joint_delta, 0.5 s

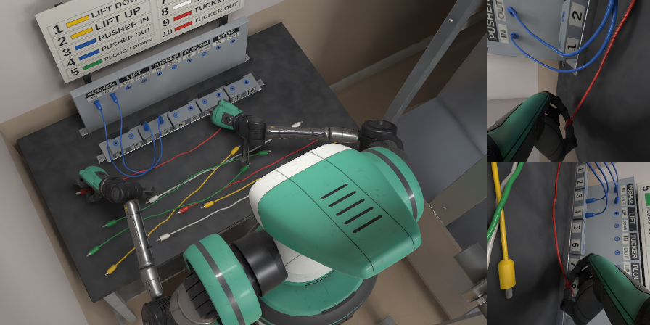R joints 37 38 -65 103 -1 -58 11, 526 -120 34, 49 -46 -74, 67 74 0, 2, tips 17 34 107, 18 58 107, 6 45 63, -10 42 56, -22 42 51. L joints 4 22 -8 103 -16 -63 -6, 503 368 33, 11 65 -75, -99 16 0, 2, tips 18 -34 106, 19 -58 108, 6 -45 62, -10 -42 56, -22 -42 51. Torso joints 359. Base. Camera -141 326 1492, 31 -26 -91, -51 -86 7

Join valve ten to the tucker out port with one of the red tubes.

R511503551615591312549498t503517489i503486492m500500500r499501500l500500500 L395523491697497413463498t501485491i502515490m500501500r499499500l501501501
